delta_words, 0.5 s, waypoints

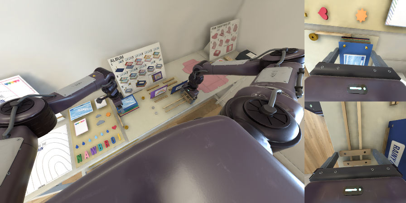R 272 667 452, 0 100 0, -50 0 86, 110. L -231 631 357, 0 100 1, -51 0 86, 99. Base. Head -31 58. Camera 700, 0 85 53, 100 0 0

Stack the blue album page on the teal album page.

R down 4 tipaway 0 close 22 L down 20 cw 1 open 11 B500500500
